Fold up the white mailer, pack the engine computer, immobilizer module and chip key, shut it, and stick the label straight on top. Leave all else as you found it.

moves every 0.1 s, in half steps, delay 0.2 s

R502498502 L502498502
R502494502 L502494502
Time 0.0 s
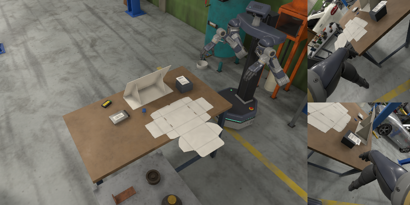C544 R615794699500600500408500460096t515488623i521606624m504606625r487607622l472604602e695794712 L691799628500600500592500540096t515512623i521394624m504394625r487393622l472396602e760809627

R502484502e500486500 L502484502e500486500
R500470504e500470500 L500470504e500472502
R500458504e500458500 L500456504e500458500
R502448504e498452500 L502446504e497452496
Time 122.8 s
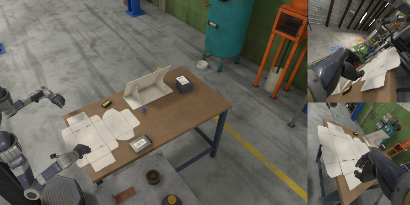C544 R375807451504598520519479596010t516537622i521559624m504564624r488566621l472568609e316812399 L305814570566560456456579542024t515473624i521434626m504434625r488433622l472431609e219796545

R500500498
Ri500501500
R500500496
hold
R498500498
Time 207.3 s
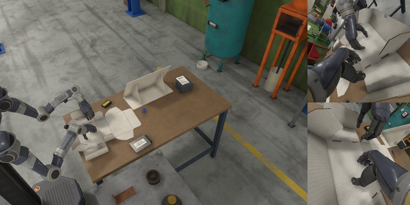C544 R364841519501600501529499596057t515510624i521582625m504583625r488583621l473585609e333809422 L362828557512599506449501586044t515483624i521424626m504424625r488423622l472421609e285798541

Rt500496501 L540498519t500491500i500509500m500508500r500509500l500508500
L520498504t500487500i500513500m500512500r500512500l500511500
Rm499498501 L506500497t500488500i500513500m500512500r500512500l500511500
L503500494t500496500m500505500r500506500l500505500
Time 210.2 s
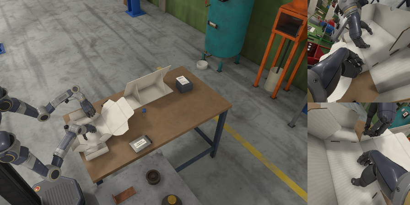C544 R364841519500600501529499596058t515509624i521582625m504581625r488583621l473585609e333809422 L361827554518598509449501586000t512459622i522447625m504446624r488445621l472446610e280803537

L475554487t507476488i500515493m500506497l500503499
Rt501504500m499499500 L483554494
L492544499
R500526496498498500500t501506500i501496500m499495500r500496500l500495500 L502534504
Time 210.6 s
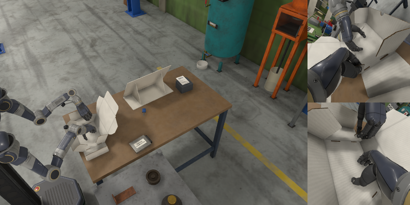C544 R364841518501600501529499596057t515511624i520583625m504582625r488583621l473585609e333809422 L354833550517598509450501586000t513458622i517447625m504446624r488446621l473447609e275807533

R499494494498488498500i501495500m500495500r500495500l500494500
R499456490501476494500t500505500r500495500e519492492 L507518507
R501422488503470490500t499499500i500499500m501500500
R496412479503468490500t500506500i500497500m500498500
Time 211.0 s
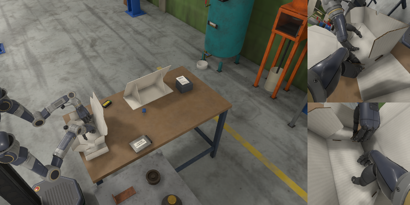C544 R364840517502600499523500597048t516516624i521579625m504579625r488579622l473580609e335808421 L354837550517598509449501586000t515458622i518446625m504446624r488446621l473448609e274807532

R496418465501466490500t500501500i500498500
R500426452501468492500t500506500i500497500
R503434442501468492500t500499500i499500500
R502442436501468492500
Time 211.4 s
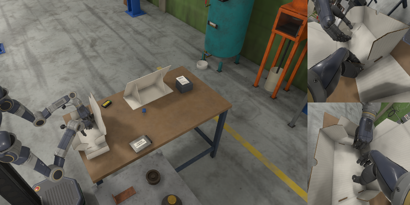C544 R364822512509600503498498600043t515518624i521576625m504577625r488577622l473579609e341805419 L355838550516598509449501586000t515458622i518446625m504446624r488446620l472448609e274807532

R497456427501468490500
R494472419499468490500
R491486412499468492500i501500500
R488492416499470494500e477508461
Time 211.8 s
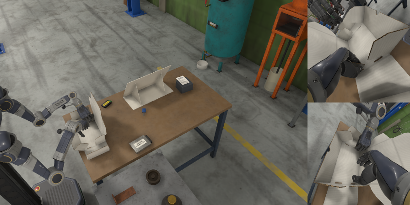C544 R364811497515599507474497597044t515518624i520576625m504576625r488577622l473579609e340806412 L355838550516598509449501586000t515458622i518445625m504446624r488446620l472448609e274807532

R490496446498480496500
hold
hold
hold
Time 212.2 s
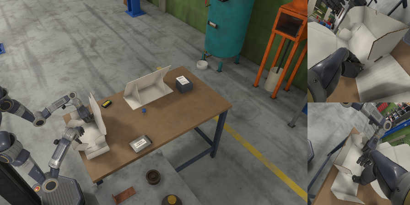C544 R363809483519598510458499591044t515518624i521576625m504576625r488577622l473579609e336807407 L355838550516598509449501586000t515458622i518445625m504446624r488446620l472448609e274807532

hold
hold
Lt504477489i502517493l501501500
R500502500
hold
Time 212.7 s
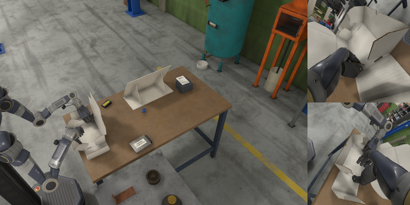C544 R363809484518598509458499591044t515518624i521576625m504576625r488577622l473579609e337807407 L354838550516598509449501586000t515458622i518445625m504446624r488446620l472448609e274807532

hold
hold
R502540502
R503580504
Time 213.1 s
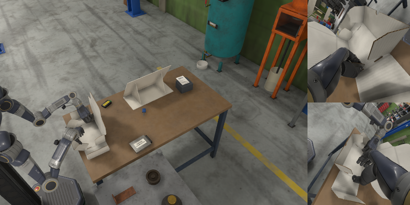C544 R363809484518598509458499591044t515518624i521576625m504576625r488577622l473579609e336807407 L355838550516598509449501586000t515458622i519445625m504446624r488446620l473448609e274807532

R502582504
R500562502t500504500i500496500m500496500r500496500l500495500
R498534502t500512500i500488500m500488500r500488500l500487500
R496510503i500488500m500488500r500488500l500487500
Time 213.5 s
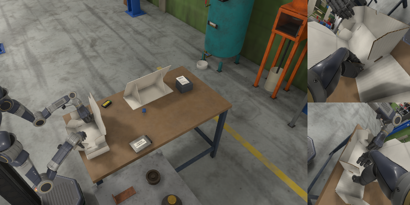C544 R364825484518598509458499591042t515518624i521575625m504575625r488576622l472578609e325811407 L355838550516598509449501586000t515458622i519445625m504446624r488446620l473448609e274807532

R496500503t500510500m500493500r500490500l500495500
R496498503t500504499m500499499l500496500
Rt500501500i500497500m500497500
Rt500502500m500499500
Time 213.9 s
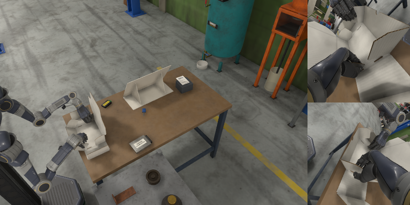C544 R363827485518598509458499591018t515531624i521564625m504564625r488563622l472566609e324812407 L355838550516598509449501586000t515458622i519445625m504446624r488446620l473448609e274807532

Rt500508498i499495499m500497500r500496500l500496500
Rt500504500i500495500m500495500r500495500l500495500
Rr500495500l500495500
Rt500500501i500496500m500495500r500495500l500495500 Li501518492
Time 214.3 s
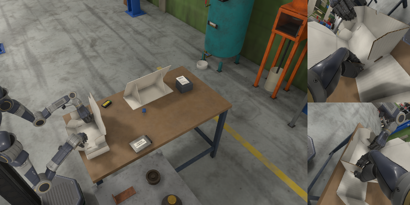C544 R363827485518598509458499591009t515536623i521559625m504561625r488559622l472561609e324812407 L355838550516598509449501586000t515458622i519445625m504446624r488446620l473448609e274807532

Rt500502501i500495500m500495500r500495500l500495500
Rt500503500i500495500m500495500r500495500l501495500
R498500500t500505500i500495500m500495500
Rt500502500i500498500m500498500r500497500l500497500 Lt502476488i496519491
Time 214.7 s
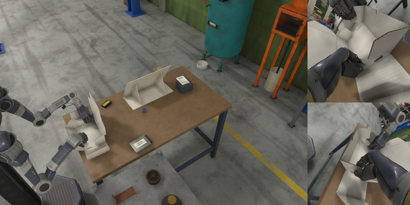C544 R363827485518598509458499591002t515537625i521554626m504554625r488553622l472555609e324812407 L355838550516598509449501586000t517458622i524446625m504446624r488446620l473448609e274807532

Rt501508497i499496498m500499499r500496500l500497500
Rt502516494i499493497m501498498
Rt502521491i499491495m501496497r501496498
Rt502520492r501495498 Li499518491l501500500
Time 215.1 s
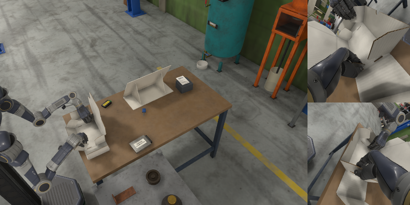C544 R363827485518598509458499591000t515538624i521552625m504553625r487551623l472551609e324812407 L354838550516598509449501586000t516458622i521446625m504446624r488446620l473448609e274807532

Ri499490496l500499500
Rr501496498
Rr501496498
Rm500496499 Li497519490
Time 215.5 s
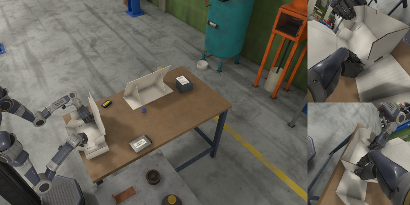C544 R363827485518598509458499591000t516539624i520552625m505552624r488550622l472550609e324812407 L354838550516598509449501586000t516458622i522446625m504446624r488446620l474448609e274807532

hold
R498498500
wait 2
R519504512 Lt503478490i498518492
R535514524 Lt502481491i498517492m500504498r500500501
R539522525t501518493i500491496m500497498 Lt502483493i500514495r500499501l499500500
R532530522 Lt503485494i502512496m501503499r500501500
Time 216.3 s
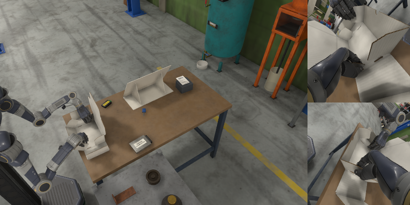C544 R366827487518598509457499591000t515539624i520551625m504552625r488550622l472550609e329810408 L354838550516598509449501586000t515458622i517446625m504446624r488447620l474448609e274807532

R526538521t501517494r500498499 Lt502486495i499514495l499500500
R520542519t502516494i499491497m500495497 L498504498500502500500i500513495
R511530509m500494497 L496510500505502489500t502487495i500512495m500502499
L492514499509500477500
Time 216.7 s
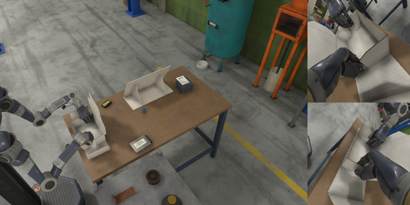C544 R372833492518598509458499591000t514540624i521552625m504554626r488548621l472550609e334808409 L354838550516598509449501586000t516459623i520446626m505446624r488447621l473448609e274807532

L490516499512500469500
L492516499514502469500
L492516501514502469500
L492520501512500469500t502488495
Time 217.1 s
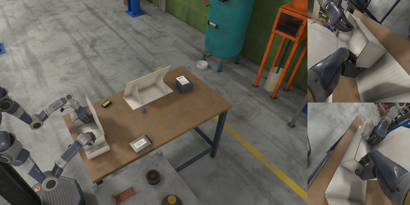C544 R373835493518598510458499591000t514540624i521552626m504554626r487549622l472550609e334808409 L354840550534593515450504586000t516458623i521446625m505446624r488447621l473448609e266811524

L492524501512500469500l501501499
Rt504515495 L494526501512500471500r500502499l502502499
L501520492511500477500t503489496i499511496
Rt503511496i500493497m500495497 L508516481510500483500t502489496i500509496l501501499
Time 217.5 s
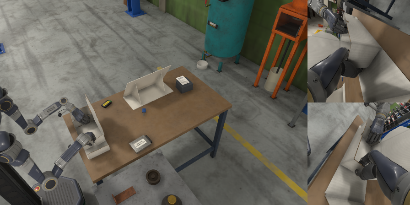C544 R374835493518598510458499591000t514540624i521552626m504554626r487549622l472550609e334808409 L353841550554581522452508587000t515458622i521446625m504445624r488446621l472446609e258814516

Rt501504499i500498499m500498499r500499500 L508516483507500489500
Rt500499500i500501500m500501500r500501500l500501500
Rt500498500i499502500m500502500r500502500l500503500
Rt500497500i500503500m500503500r500504500l500504500
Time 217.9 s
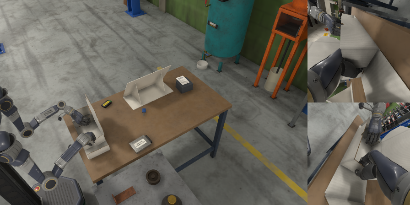C544 R374835493518598510458499591000t514539624i521553625m504555626r487549622l472550609e334808409 L355841548561574527452508587000t516458622i521445625m504446624r487448621l473447608e255814512

Rt500496500i500504500m500504500r500505500l500505500
Rt500489500i500514499m501511499r500518500l499516500
Rt501491500m501513499r500516499l500515500
Ri500508500r501512499
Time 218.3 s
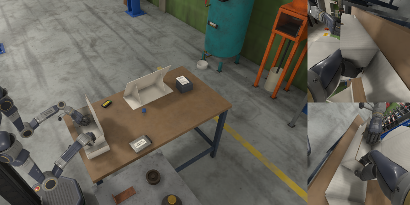C544 R374836493518598509458499591008t514535624i521557626m504559626r487554622l472555609e333808409 L355841548561574527452508587000t516458622i521445625m504446624r487448621l473447608e255814512

Rm500502500r501505500l501504500
R498494500m500498500r500501500l500502500
R500468498t500499500r500499500
R505438495t500495500i500504500m500503500r500503500l500505500
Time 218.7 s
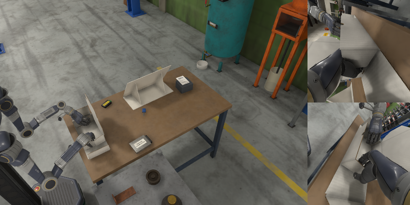C544 R373836493518598509458499591027t515527624i521568625m504570625r488569621l473569609e333808409 L355841548561574527452508587000t516458622i521445625m504446624r487448621l473447608e255814512

R513420495505500495500t500492500i500507500m500506500r500506500l500507500
R521420494507498491500e537480492
R531434476510496487500e526484483
R542454455510498487500
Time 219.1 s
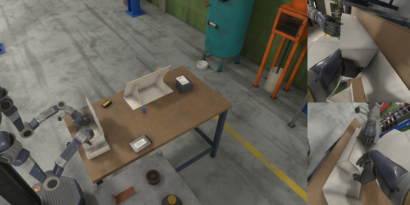C544 R375822492521597512458498591037t515521624i521573625m504573625r488573621l473575609e340805409 L355841548561574527452508587000t516458622i521445625m504446624r487448621l473447608e255814512

R546480439510498487500
R547500431507498489500
R547510427507498489500
R545510431507498489500
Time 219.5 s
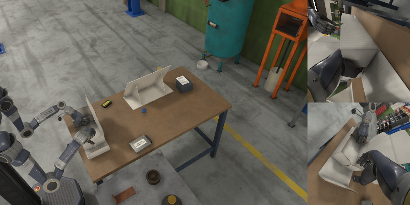C544 R385814482530593519455496589040t515519624i521575625m504574625r488575621l472577609e338805403 L355841548561574527452508587000t516458622i521445625m504446624r487448621l473447608e255814512

R527506459
R508502487500500498500
R500500500
hold
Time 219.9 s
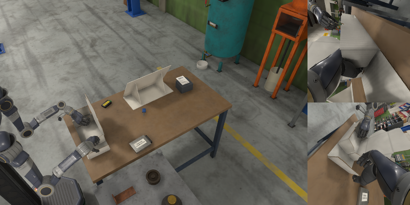C544 R393816470535591524454495589040t515519624i521575625m504574625r488575621l472577609e335806401 L355841548561574527452508587000t516458622i521445625m504446624r487448621l473447608e255814512

hold
hold
L497514496505500489500
L497512496508498483500
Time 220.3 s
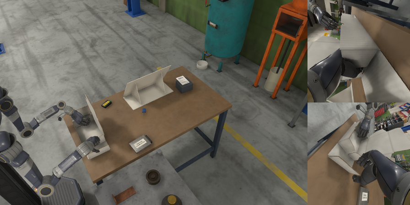C544 R393816470535591523454495589040t515519624i521575625m504574625r488575621l473577609e335806401 L355841548561574527452508587000t516458622i521445625m504446624r487448621l473447608e255814512

L494514497508500487500
L494516497
hold
hold
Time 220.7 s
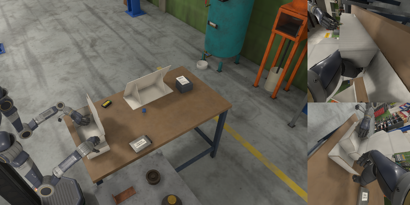C544 R393816470535591523454495589040t515519624i521575625m504574625r488575621l473577609e335806401 L355840548564571530451508587000t516459622i521445625m504446624r487447621l473447609e254815510

R499522510500498500500
R498544518500496500500
R496554518
R494552513t500504500i500496500m500497500r500496500l500496500
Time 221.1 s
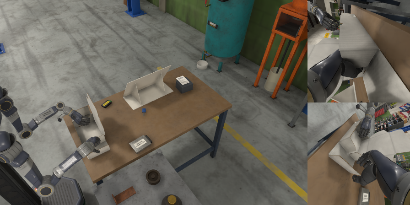C544 R393821472535591524453495588040t515519624i521575625m504574625r488575621l472577609e334807401 L355840548564571530451508587000t516459622i521445625m504446624r487447621l473447609e254815510

R493542509t500512500i500488500m500489500r500489500l500488500
R493526507i500488500r500489500l500488500
R496512503t500510501i500494500m500490501r500494500l500495500
Rt500502501i500496500m500496501r500496500l500497500
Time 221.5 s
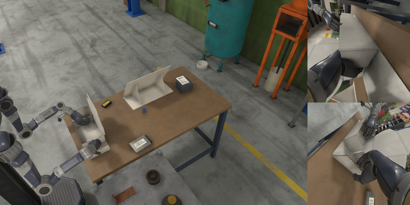C544 R392830474535591524453495588022t515528624i521565626m504565625r488565621l472566609e329809403 L355840548564571530451507587000t516459622i521445625m504446624r487447621l473447609e254815510

Rt500503500m500497500r500497500l500498500
Rt501504498i500495499m500498499r500491500l500492500
Rt500504500i500496500m500496500r500498500l500496500
Rt500504500i500495500m500495500r500495500l500494500
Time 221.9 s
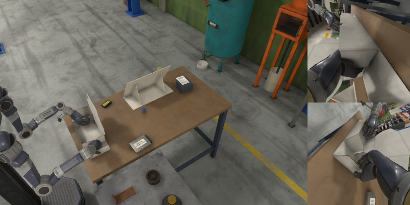C544 R392830474535591524453495588012t515534624i521560625m504560625r487560621l472562609e329809403 L355840548564571530451507587000t516459622i521445625m504446624r487447621l473447609e254815510

Ri500496500m500495500r500495500l500494500
Rt500505500i500494500m500494500r500495500
Ri500495500m500495500r500496500
R498498502t500501500i500497500m500499500r500496500l500497500
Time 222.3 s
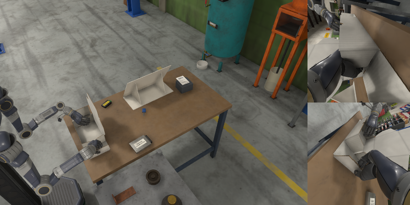C544 R392830474535591524453495588002t515537624i521555626m504554626r487553622l472554610e329809403 L355840548564571530451507587000t516459622i521445625m504446624r487447621l473447609e254815510

R497488506498500498500t501510496i500496498m500498498r500496500l500497500
R492476513496500498500t502519492i500492496m500497497
R487464521494500497500t502523490i499490495m500495497r501496498
R482458528493500495500r501495498e529488497
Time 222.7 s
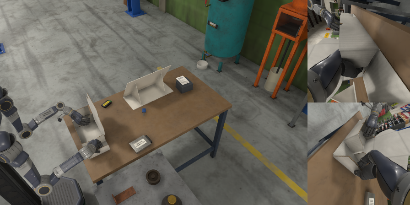C544 R391828475536591523453497588000t515538624i521552625m504553625r487551622l472551610e330809403 L355840548564571530451507587000t516459622i521445625m504446624r487447621l473447609e254815510

R475454539491500495500t502522491m500494498r501494497l500499500
R470456547491502495500m500495498
R467462554491502495500r502492496
R469472553494500497500t504524490i500494497l502498499
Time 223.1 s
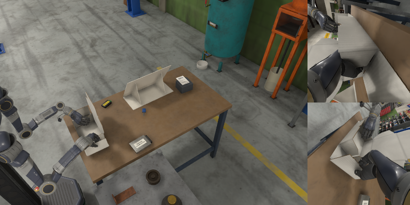C544 R387819483539590516453505588000t514538624i520550624m504552625r487554623l471551610e337806404 L355840548565570530451508587000t516459623i521445625m504446624r488448620l473447608e254815510

R490496515504500502500i500495498
R515520474513502508500t503518493i500496498m501496498r501492497l502498499
R525534457523502513500t501506498i500498499m500499499r500497499l501500500
R523536459528502516500t500499500i499500500m500501500r500501500l500502501
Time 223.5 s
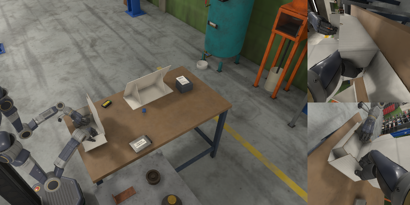C544 R386817485539591517452504588000t514538624i521550624m504553626r487555624l471551610e339806405 L355840548564570531451507587000t516459623i521445625m504446624r487448620l473447609e253815510

R518532470528502516500t500497500i500502500m500502500r500502500l500503500
R512526483528500516500t500496500i500503500m500503500r500503500l502502500
R507518491528500518500t500496500i500504500m500504500r500504500l500505500
R503512494526500517500t500489500i500513501m500513500r500514499l500516500
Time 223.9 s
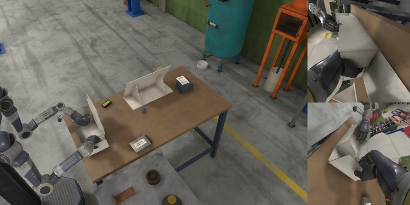C544 R389824479528589536453480586005t514534624i520552624m504555626r487557624l471553610e329809404 L355840548564570531451507587000t516459623i521445625m504446624r487448620l473447609e253815510

R502506496526500515500t501483500i500520501m500515499r501517499l501524499
R500504500526500515500t501478500i500523501m500524500r501519498l502529498
R498504502526500515500t501476500i501527500m500525500r500520499l502524498
R497502506524500515500t500475499i501528500m500527500r500525499l500523495
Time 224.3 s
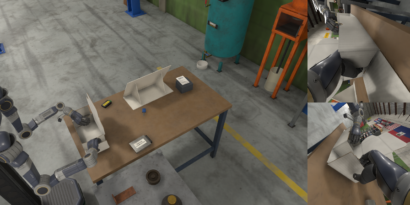C544 R390825479518582554457457580041t515517625i520573626m504573625r488576623l472578609e327810404 L355840548564570531451507587000t516459623i521445625m504446624r487448620l473447609e253815510

R495498507521500513500t500479498i500522499m500524499r500525499l500517494
R495496507519500510500i500511499r500516499
R495496507517502510500i500506499m500507500l500505497
R495498507511500507500
